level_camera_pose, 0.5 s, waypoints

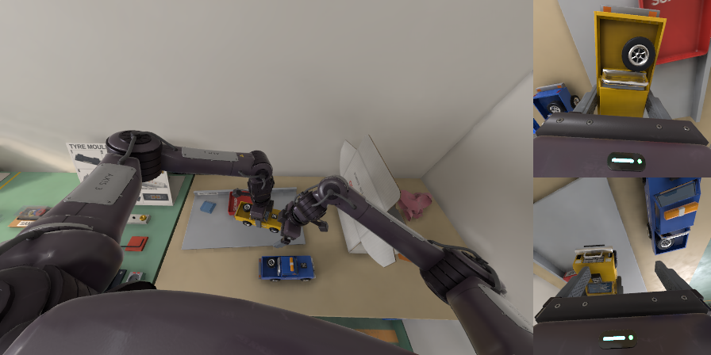R 48 620 273, -37 93 8, -22 0 -98, 110. L -20 655 344, 0 100 0, 26 0 97, 71. Base. Camera 761, 0 77 64, 100 0 0
R512655318463593508478500402110 L495664336500600500526500597071 B500500500

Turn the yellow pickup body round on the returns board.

L493675333500600500500500600061
